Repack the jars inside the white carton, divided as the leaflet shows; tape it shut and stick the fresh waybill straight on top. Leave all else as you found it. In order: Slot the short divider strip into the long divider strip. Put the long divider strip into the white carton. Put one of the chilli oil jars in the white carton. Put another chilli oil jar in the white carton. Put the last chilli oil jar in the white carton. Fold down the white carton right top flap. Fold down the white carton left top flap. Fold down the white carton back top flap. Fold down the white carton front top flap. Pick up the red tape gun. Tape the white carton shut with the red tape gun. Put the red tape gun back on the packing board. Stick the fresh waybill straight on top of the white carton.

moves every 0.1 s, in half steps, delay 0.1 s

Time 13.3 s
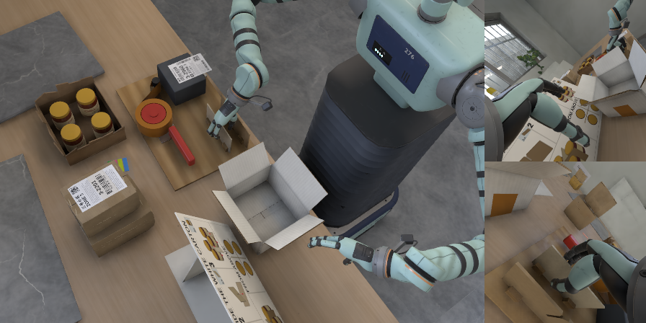C561 R510800441500600500421500439034t513516604i518563605m504563605e524749530 L570757337460591515585542468081t513510603i518411604m503411605e671748346

hold
R501496502
hold
Rt500502500i500498500m500498500
Rt500504500i500496500m500496500
Ri500496500
Rt500504500i500496500m500496500
Rt500503500i500496500m500496500
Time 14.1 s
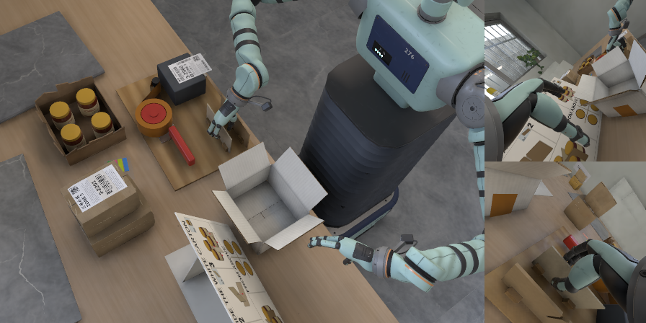C561 R510800440500600500421500439027t513520604i518559605m504559605e524749529 L570757337460591515585542468081t513510603i518411604m503411605e671748346

Rt500503500i500496500m500496500
Rt500503500i500496500m500496500
Rt500503500i500496500m500496500
Rt500503500i500496500m500496500
Rt500503500i500496500m500496500
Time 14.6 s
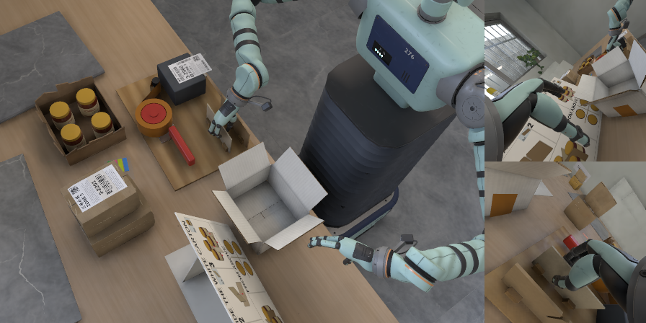C561 R510800440500600500421500439018t513523604i518554605m504554605e524749529 L570757337460591515585542468081t513510603i518411604m503411605e671748346

Rt500504500i500496500m500496500
Ri500496500m500496500
Rt499504500i500495500m500496500
Rt499504500i500495500m500496500
Rt500504500i500495500m500496500
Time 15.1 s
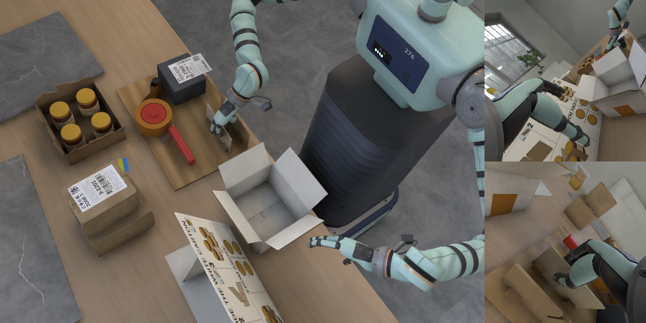C561 R510800440500600500421500439008t513528604i518548605m504548605e524749529 L570757337460591515585542468081t513510603i518411604m503411605e671748346

Rt500504500i500495500m500496500
Rt500504500i500498500m500496500
Rt500503499i500496499m500500499
Rt501510496i499491496m500498498
Rt502518492i499488494m500496497
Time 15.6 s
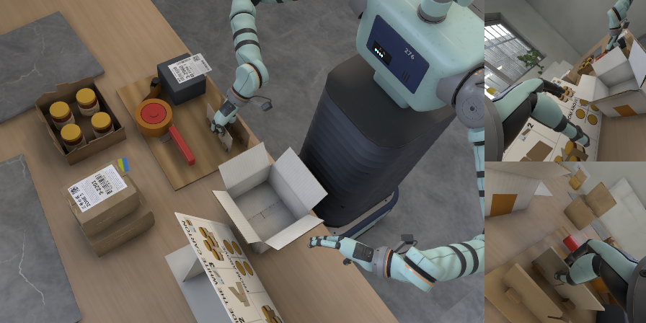C561 R510800440500600500421500439000t513531605i518544606m504543605e524749529 L570757337460591515585542468081t513510603i518411604m503411605e671748346

R503494501t502520491i499488493
R503474501t502521491i498487493m500495498
R503450501t502520492
R503428501i495486494
R501414502t500520492
